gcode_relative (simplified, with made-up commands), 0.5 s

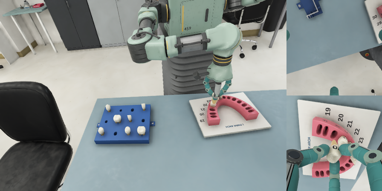R 486 -34 142, 0 0 -100, -92 39 0, 19, tips 0 -17 146, 15 9 147, -16 10 146. L 576 325 290, 0 0 -100, 0 -100 0, 142, tips 0 82 147, 71 -41 147, -71 -41 147. Base. Camera 987 -313 628, -76 -1 -65, 9 99 -13

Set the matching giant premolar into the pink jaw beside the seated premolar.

T1 G91 G1 X0.2 Y0.2 Z-40.0 A0.5 B0.3 C0.0 S4.0
